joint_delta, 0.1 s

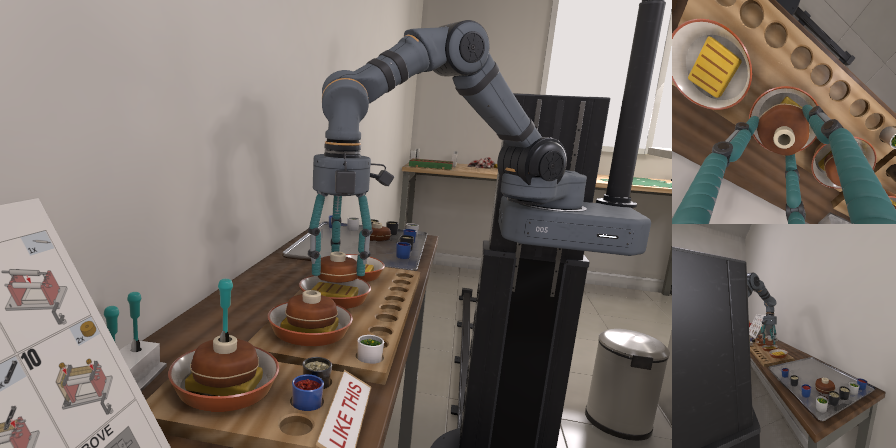R joints 26 27 39 85 -18 67 -62, 449 -405 83, -1 1 -100, 17 99 1, 76. Torso joints 748. Base. Camera 1304 -192 359, -94 -24 -22, -26 96 5

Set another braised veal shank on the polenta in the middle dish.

R499501501500506493500498
